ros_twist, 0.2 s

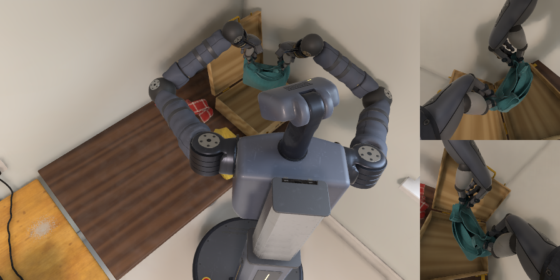R 553 -28 289, 4 2 -100, 93 37 4, 0, tips 16 36 125, 22 52 126, 3 50 124, -12 47 121, -28 49 109. L 570 95 289, 4 -3 -100, -79 61 -5, 0, tips 17 -42 125, 23 -56 127, 3 -52 124, -13 -47 122, -28 -49 109. Base. Camera -498 211 1266, 57 1 -82, 7 -100 4

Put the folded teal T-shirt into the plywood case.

right_twist: {linear: {x: 0.000, y: 0.000, z: 0.000}, angular: {x: 0.00, y: 0.00, z: 0.00}}
right_gripper: {position: 0.000}
right_thumb: {thumb_x: 0.000, thumb_y: 0.000, thumb_z: 0.000}
right_index: {index_x: 0.000, index_y: 0.000, index_z: 0.000}
right_middle: {middle_x: 0.000, middle_y: 0.000, middle_z: 0.000}
right_ring: {ring_x: 0.000, ring_y: 0.000, ring_z: 0.000}
right_little: {little_x: 0.000, little_y: 0.000, little_z: 0.000}
left_twist: {linear: {x: 0.000, y: 0.000, z: 0.000}, angular: {x: 0.00, y: 0.00, z: 0.00}}
left_gripper: {position: 0.000}
left_thumb: {thumb_x: 0.000, thumb_y: 0.000, thumb_z: 0.000}
left_index: {index_x: 0.000, index_y: 0.000, index_z: 0.000}
left_middle: {middle_x: 0.000, middle_y: 0.000, middle_z: 0.000}
left_ring: {ring_x: 0.000, ring_y: 0.000, ring_z: 0.000}
left_little: {little_x: 0.000, little_y: 0.000, little_z: 0.000}
cmd_vel: {linear: {x: 0.000, y: 0.000}, angular: {z: 0.00}}
